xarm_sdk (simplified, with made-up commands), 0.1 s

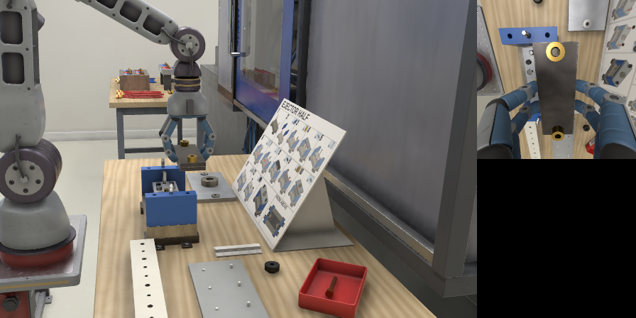R 661 -10 1027, 1 0 -100, 100 0 1, 51, tips 18 -33 146, 18 34 146, -18 34 146, -18 -33 146. Base. Camera 504 -1166 1353, 23 93 -28, 97 -23 2
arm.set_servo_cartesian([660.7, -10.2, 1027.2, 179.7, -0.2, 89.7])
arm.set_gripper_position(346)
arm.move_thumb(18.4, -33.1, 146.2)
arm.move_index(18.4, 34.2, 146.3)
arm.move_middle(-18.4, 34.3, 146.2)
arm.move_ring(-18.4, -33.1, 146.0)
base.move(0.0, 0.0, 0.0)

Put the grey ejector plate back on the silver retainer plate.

arm.set_servo_cartesian([616.3, -9.9, 1015.8, 179.9, -0.2, 89.7])
arm.set_gripper_position(249)
arm.move_thumb(18.4, -4.8, 136.8)
arm.move_index(18.4, -6.5, 130.7)
arm.move_middle(-18.4, -6.4, 130.6)
arm.move_ring(-18.4, 7.2, 130.4)
base.move(0.0, -0.2, 0.0)
